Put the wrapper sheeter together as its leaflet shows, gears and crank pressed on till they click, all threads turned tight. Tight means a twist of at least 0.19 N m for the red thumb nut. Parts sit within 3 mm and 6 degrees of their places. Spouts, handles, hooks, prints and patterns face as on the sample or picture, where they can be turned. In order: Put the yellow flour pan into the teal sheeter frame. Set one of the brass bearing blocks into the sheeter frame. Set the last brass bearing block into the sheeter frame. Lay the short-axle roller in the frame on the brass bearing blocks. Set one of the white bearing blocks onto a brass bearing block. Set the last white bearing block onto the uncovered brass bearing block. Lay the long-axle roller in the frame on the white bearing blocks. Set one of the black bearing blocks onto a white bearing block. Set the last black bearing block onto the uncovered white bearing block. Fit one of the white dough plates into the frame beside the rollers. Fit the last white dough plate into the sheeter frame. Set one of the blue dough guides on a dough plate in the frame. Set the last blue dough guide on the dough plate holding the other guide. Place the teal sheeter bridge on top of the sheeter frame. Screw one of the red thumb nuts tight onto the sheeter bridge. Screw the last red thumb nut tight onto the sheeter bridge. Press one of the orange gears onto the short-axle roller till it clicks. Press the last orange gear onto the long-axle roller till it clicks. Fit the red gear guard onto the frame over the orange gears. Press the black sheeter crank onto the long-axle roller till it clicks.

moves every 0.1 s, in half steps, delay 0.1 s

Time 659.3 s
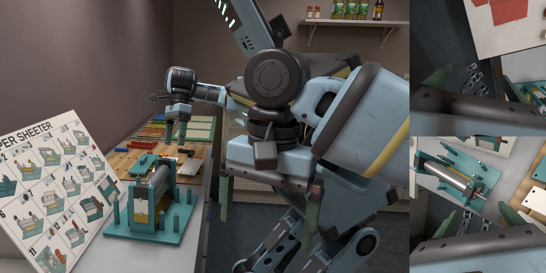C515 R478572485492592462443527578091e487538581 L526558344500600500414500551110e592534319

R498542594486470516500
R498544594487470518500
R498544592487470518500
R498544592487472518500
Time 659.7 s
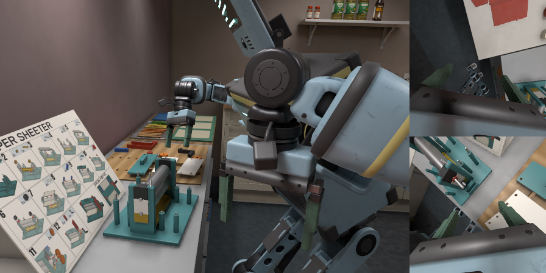C515 R478580503490587452426526562091e510540598 L526558344500600500414500551110e592534319

R496544593488472521500e630476535
R497544591487472523500
R501542587487474523500
R518540579487474523500
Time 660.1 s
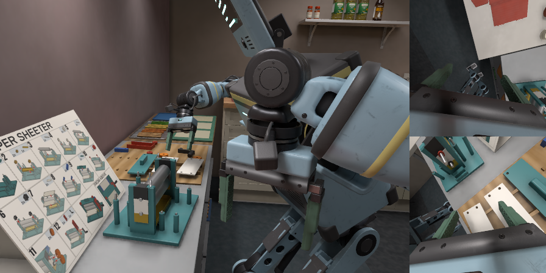C515 R478590523488580441412518543091e538534606 L526558344500600500414500551110e592534319

R534534569487474523500
R549528552489476524500
R559522534492478523500e580506489
R551516522493484514500
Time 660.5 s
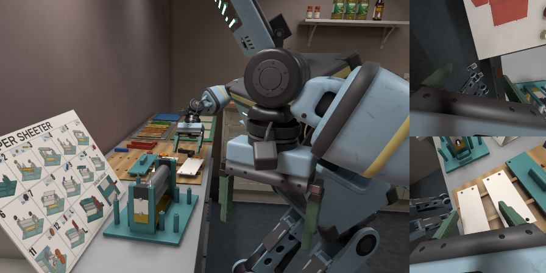C515 R488598537486572432403504524091e562532605 L526558344500600500414500551110e592534319

R534508512496490509500
R518504504498494504500
R506502501
hold
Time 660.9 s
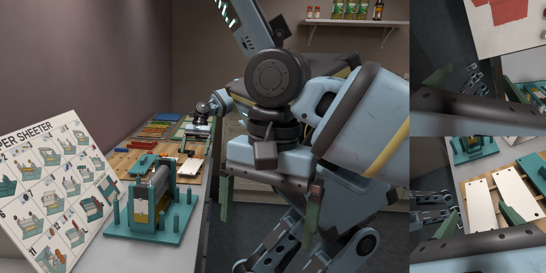C515 R493599539487569429402501519091e567533604 L526558344500600500414500551110e592534319

hold
R498506499501500503500
R496514494
R493524486
R491530478
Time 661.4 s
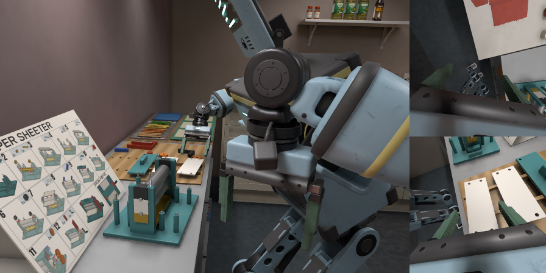C515 R492600538486570430402499519091e566533604 L526558344500600500414500551110e592534319

R493532472
R495528473
R496520480
R497512488
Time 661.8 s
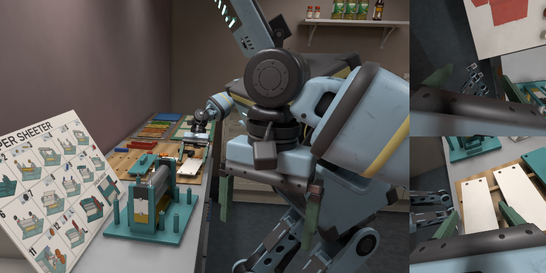C515 R491607533486569429402500519091e559534606 L526558344500600500414500551110e592534319

hold
hold
hold
R500500500502500501479
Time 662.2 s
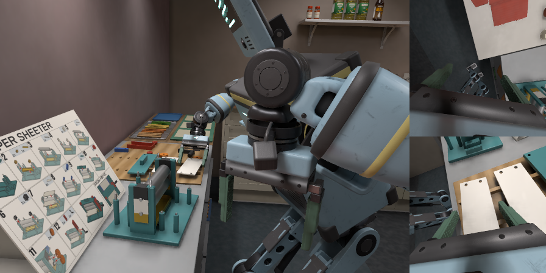C515 R490608531486570430402500519091e556534606 L526558344500600500414500551110e592534319

hold
hold
hold
hold
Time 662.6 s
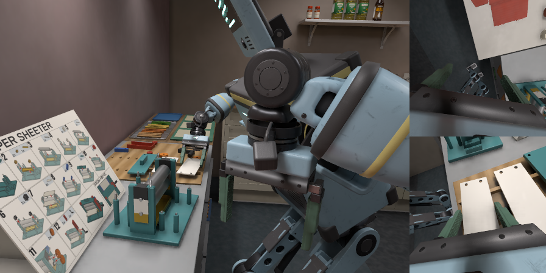C515 R490608531486570430402499519073e556534606 L526558344500600500414500551110e592534319

hold
R500500500500500500495
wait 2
R500492500
R499480497
R493464486498500499500
R489448473499500497500e494504499
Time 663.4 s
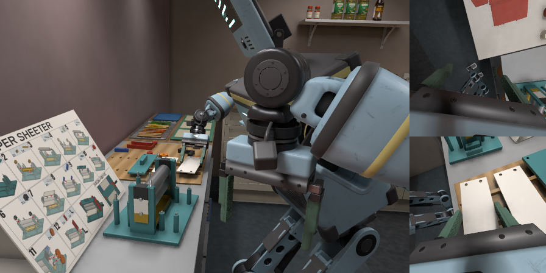C515 R490604530486570430402499520073e557533606 L526558344500600500414500551110e592534319

R481436456498498495500
R474430443498498495500
R469430434499498493500
R468430427499500493500
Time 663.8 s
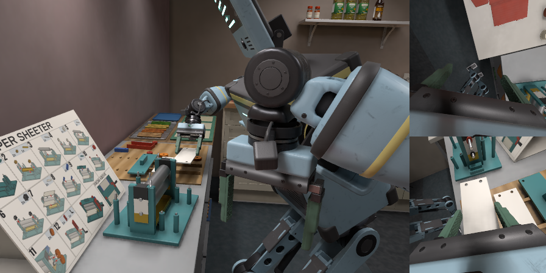C515 R485591520489570429402503518073e552534606 L526558344500600500414500551110e591535319

R466428427497500492500
R466428427497500492500
R466428427499500493500
R466430427499500493500
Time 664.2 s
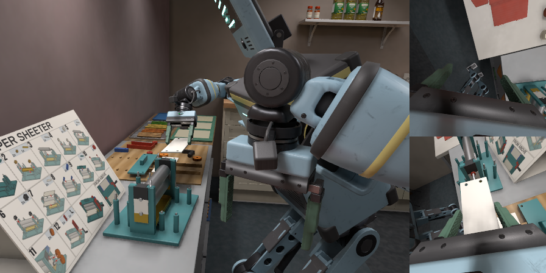C515 R477574502494570429402510518073e526537604 L526558344500600500414500551110e591535319

R465440424497500492500
R462454420496498494500e393500454
R459470414496498494500e396496444
R459486410499500493500
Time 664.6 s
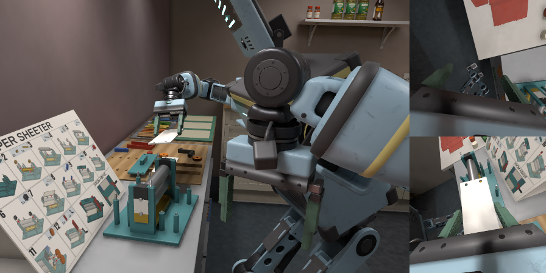C515 R470564487498569428402515516073e508538597 L526558344500600500414500551110e591534319

R458498407499500493500
R455502403499500493500
R455504403497500492500
R456506406497500492500e432502415
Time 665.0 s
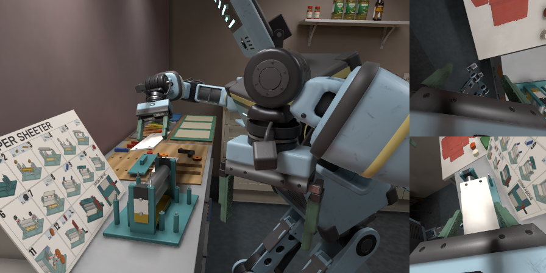C515 R461563466503569427403521516073e487538581 L526558344500600500414500551110e591534319

R461514415498500495500e445504421
R466522427499500497500e459508432
R474540448499500497500e474516452
R482556467499500497500
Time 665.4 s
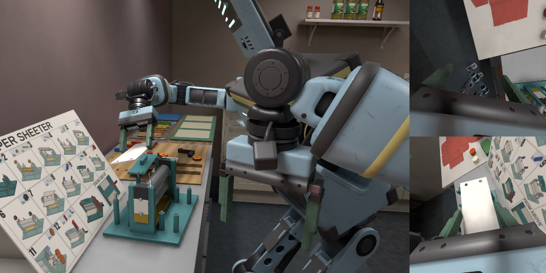C515 R453566448506568427404525515073e474540563 L526558344500600500414500551110e592534319

R491566487
R499560497
R501548503
R501530503
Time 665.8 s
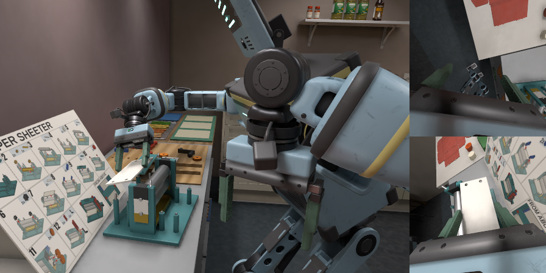C515 R451581445507568427405526515073e472547559 L526558344500600500414500551110e592534319

R500514500
R500504500
hold
hold
R503502499
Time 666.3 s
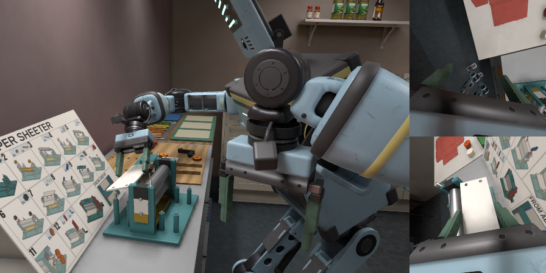C515 R451583445507568427405526515073e473548559 L526558344500600500414500551110e592534319

R505508498
R505514498
R505516498
R503516499499500502500
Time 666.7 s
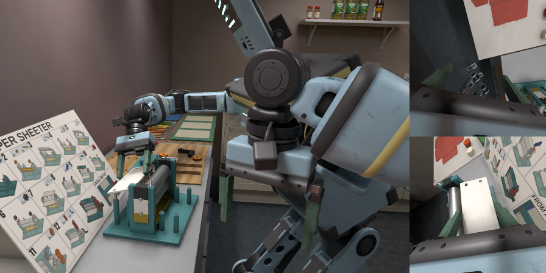C515 R452585445507568427405526515073e473549559 L526558344500600500414500551110e592534319

R500516500
R500518500501500507500
R502522496501498512500
R502518496502498514500
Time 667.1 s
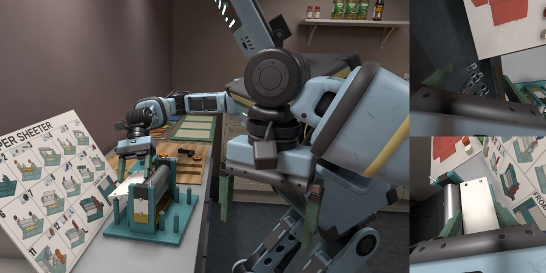C515 R453588445504568427404522516073e473550560 L526558344500600500414500551110e592534319

R501516498502500514500
R501512498
R501510498500498504500
hold
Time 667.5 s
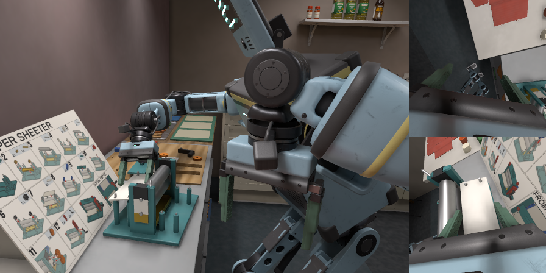C515 R453591445499569428402515516073e473550560 L526558344500600500414500551110e592534319

hold
R500500500500500500500
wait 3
R500500500500500500510
R499502497499500502503
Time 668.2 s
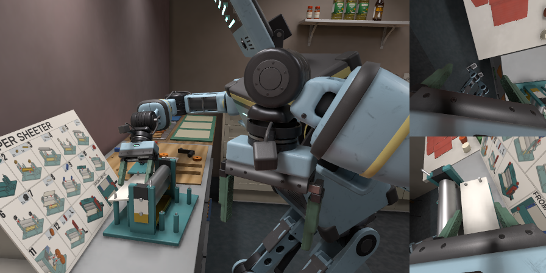C515 R453591445499569428402515516073e473550560 L526558344500600500414500551110e592534319

R501504498500498504500
R506506496
hold
R504500502
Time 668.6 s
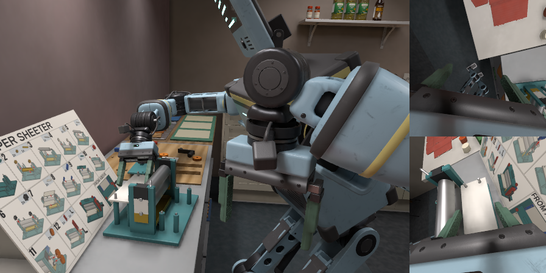C515 R452591445498569428402513515076e473550560 L526558344500600500414500551110e592534319

R503494508
R499488515
R497482521
R494486517
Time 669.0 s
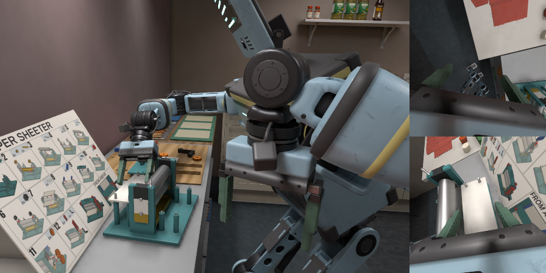C515 R452590447498569428402513515076e474549562 L526558344500600500414500551110e592534319

hold
hold
R499500502
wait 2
R499494506
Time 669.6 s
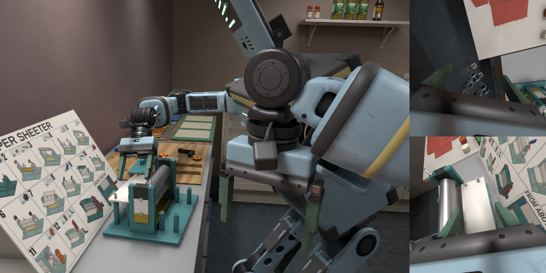C515 R451588449498569428402513515076e474549563 L526558344500600500414500551110e592534319

R499486511
R498470514
R498454514
R499438515
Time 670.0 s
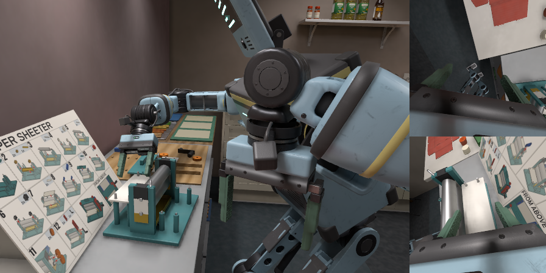C515 R451585451498569428402513515076e475547564 L526558344500600500414500551110e592534319

R501432521504500500514
R506442538511498501500
R509454555515498501500e518458528
R513474579523498502500e526464539
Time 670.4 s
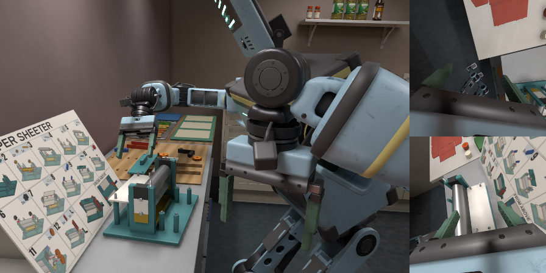C515 R451572456498572431402512515090e477541568 L526558344500600500414500551110e592534319

R518490597530496501500e533474547
R519510604531496499500e535484543
R518522602530496501500
R518546597533496500500
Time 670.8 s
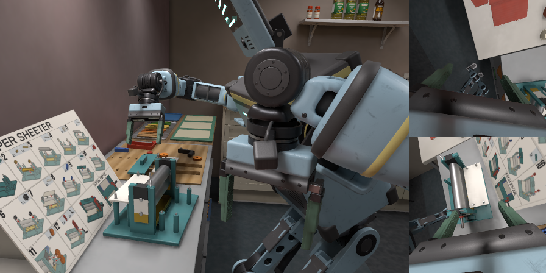C515 R455569476498584446402508515090e484535577 L526558344500600500414500551110e592534319

R516558594533494500500
R515568589533494500500
R514570588533496500500
R516572587533496500500
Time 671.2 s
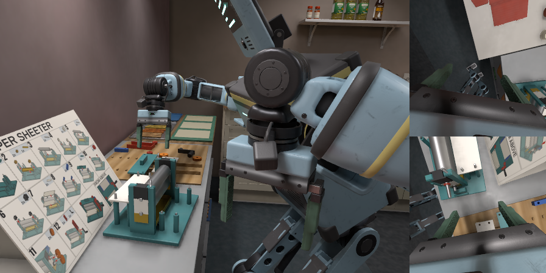C515 R458580496499594467401504513090e491536585 L526558344500600500414500551110e592534319

R515570585533496500500
R513564579529496498500
R512554568525496499500e519504516
R508538548518498500500
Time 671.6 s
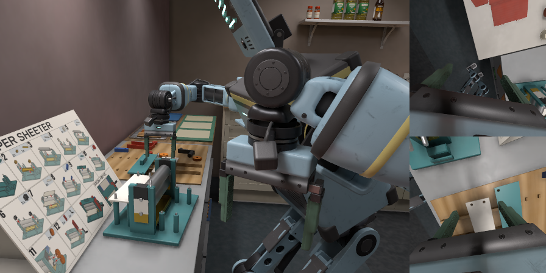C515 R462596515500600490401501511090e496540589 L526558344500600500414500551110e592534319

R504522529513498502500
R503510512
R501502503
R500500500
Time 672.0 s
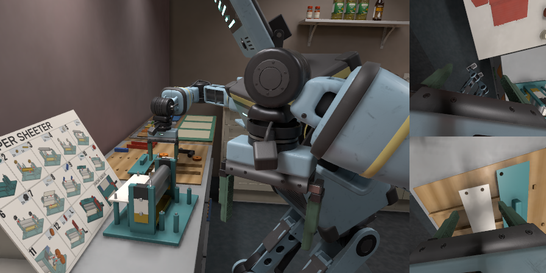C515 R463601522500600500400500509090e498540591 L526558344500600500414500551110e592535319

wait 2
R501508498
R499516497
R499528497
R501536498
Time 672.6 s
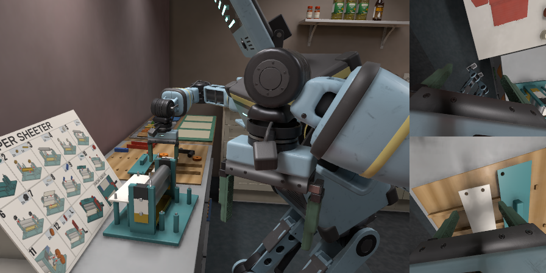C515 R463603522500600500400500509090e498541591 L526558344500600500414500551110e591535319

R500530500
R500518500
R500508500
hold
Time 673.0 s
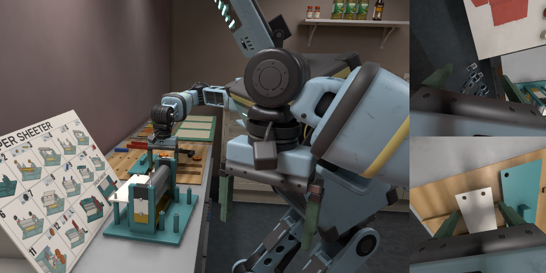C515 R463609522500600500400500509090e497543590 L526558344500600500414500551110e591535319

hold
R500500500500500500480
hold
hold
hold
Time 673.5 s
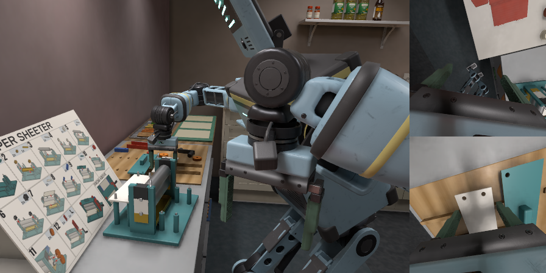C515 R463610522500600500400500509075e497543590 L526558344500600500414500551110e591535319

hold
R500500500500500500495
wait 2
R501490498
R501478498
R501458494
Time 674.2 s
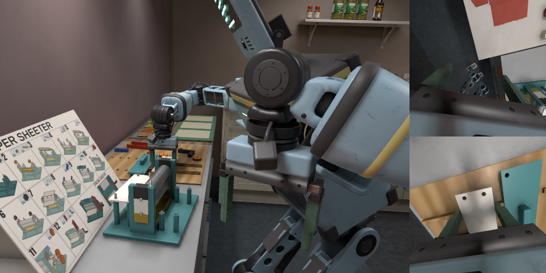C515 R463608521500600500400500509073e497542590 L526558344500600500414500551110e591535319

R502438486501500503500
R505420476502502505500
R507408470502502505500e482466487
R507402466502500505500
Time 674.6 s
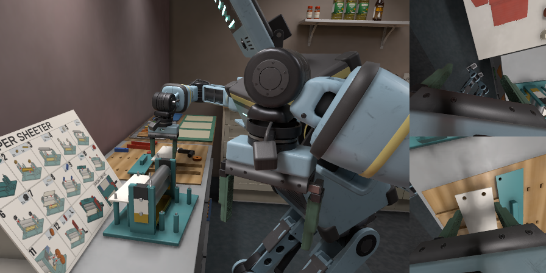C515 R464591517497600500401497511073e495537588 L526558344500600500414500551110e592534319

R507400461502500505500
R509406458502502505500
R511416452501502507500
R516438439e460458450
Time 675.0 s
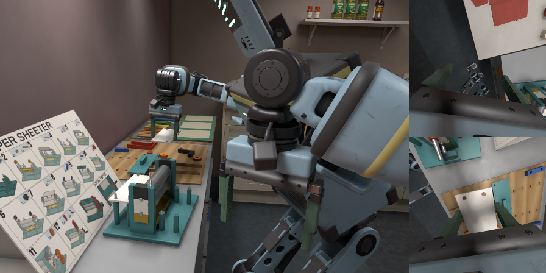C515 R466572509493600501401493511073e490531583 L526558344500600500414500551110e592534319

R518460424500500504500
R520480410501502507500
R523494400501502507500
R525502397501502507500
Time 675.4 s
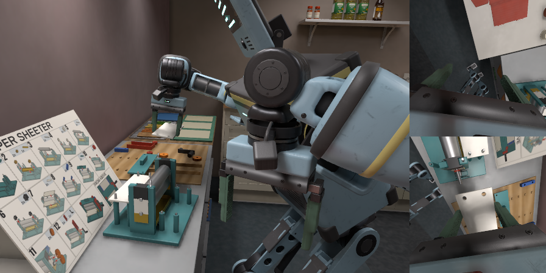C515 R471565489488599502402487512073e476522564 L526558344500600500414500551110e591535319

R525504395499500506500e456476395
R527504396499500506500e466474389
R527502396499502506500e474476386
R527502396501502507500
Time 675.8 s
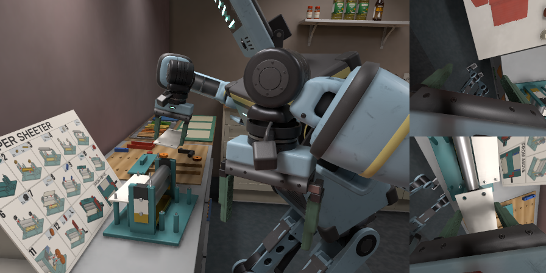C515 R476566469483599503402483513073e470518546 L526558344500600500414500551110e591535319

R525502397501500507500
R525504397499500506500
R525504399499502506500
R524510407499502506500
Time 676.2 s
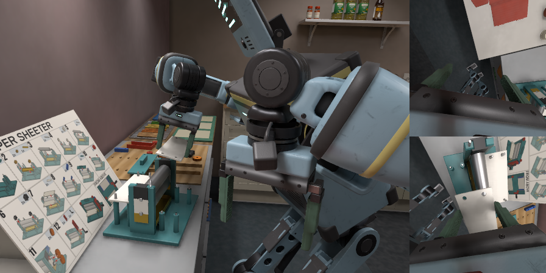C515 R482566446479598504403478514073e467515520 L526558344500600500414500551110e592534319

R521520419499500506500
R515540441e512510437
R510556465499500502500
R503564484
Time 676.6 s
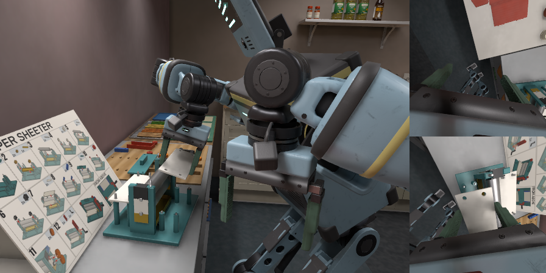C515 R486573430475597504404475515073e470515501 L526558344500600500414500551110e592534319

R502562496500500500500
R502546501
R500528500
R500514500
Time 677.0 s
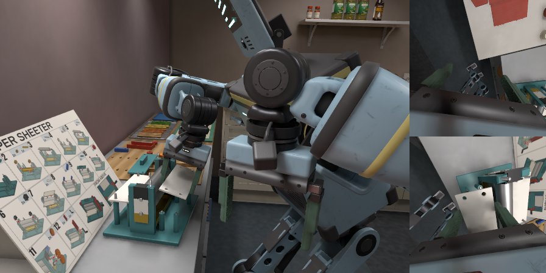C515 R486585429475597504404475515073e470522498 L526558344500600500414500551110e592534319

hold
hold
hold
R497506501
R495516502
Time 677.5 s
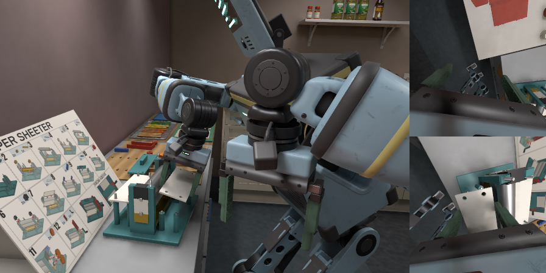C515 R486586429475597504404475515073e469523498 L526558344500600500414500551110e592534319

R492528503
R489536504499502502500
R492534503
R495528502
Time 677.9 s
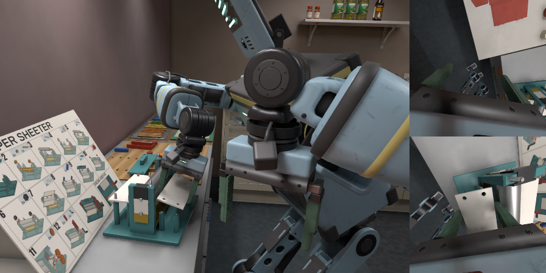C515 R484592430474597504405474516073e469526498 L526558344500600500414500551110e592534319

R497522501
R497516501
R497510501
R500506500
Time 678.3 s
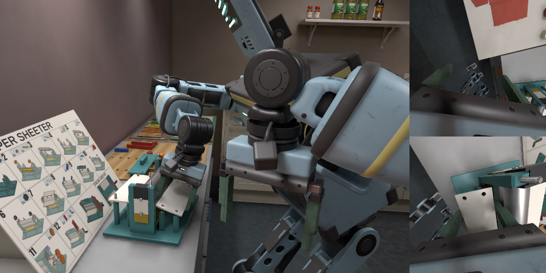C515 R483597430474597503405474516073e468529498 L526558344500600500414500551110e592534319

hold
R500502500
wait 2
R500500500500500500510
R500502500500500500503
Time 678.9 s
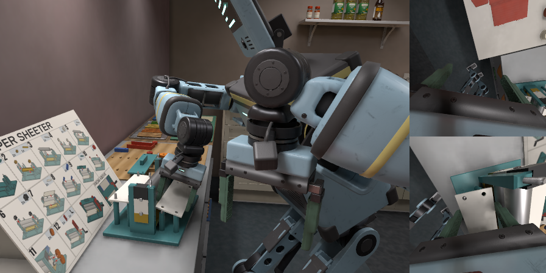C515 R483597430474597504405474516073e468529498 L526558344500600500414500551110e592534319

hold
R500500500
R503498499
R503492499
